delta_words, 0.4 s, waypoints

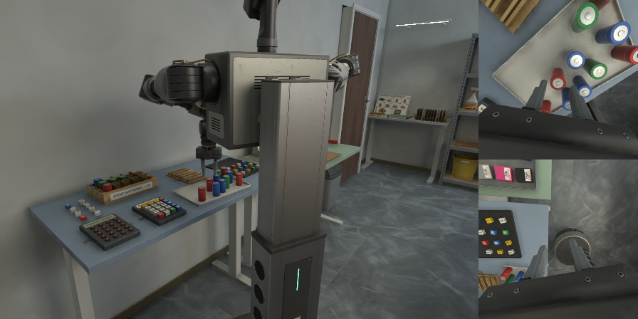R 283 325 1455, -1 100 0, 91 0 -41, 42. L -134 452 1254, 0 100 0, 100 0 -10, 42. Base. Camera 545, 0 30 96, 100 -1 0

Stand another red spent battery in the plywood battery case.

R right 0 L left 1 down 23 tipaway 0 B500500500
